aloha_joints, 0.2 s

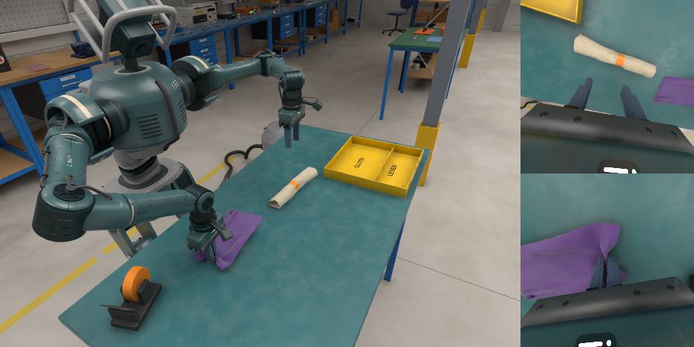R joints 87 39 -117 117 -107 63 -102, 355 -132 14, 0 5 -100, 9 -99 -4, 4. L joints 93 74 -90 121 -88 92 49, 376 316 182, 1 0 -100, 4 -100 0, 52. Torso joints 418. Base. Camera 847 -593 693, -47 70 -53, 84 53 -5
[1.626, 1.287, -1.573, 2.104, -1.535, 1.602, 0.855, 0.48, 1.514, 0.674, -2.042, 2.050, -1.861, 1.103, -1.783, 0.04, 0.418, 0.000, 0.000, 0.000]

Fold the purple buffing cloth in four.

[1.627, 1.286, -1.573, 2.103, -1.535, 1.603, 0.854, 0.48, 1.516, 0.669, -2.039, 2.053, -1.856, 1.110, -1.775, 0.04, 0.418, 0.000, 0.000, 0.000]
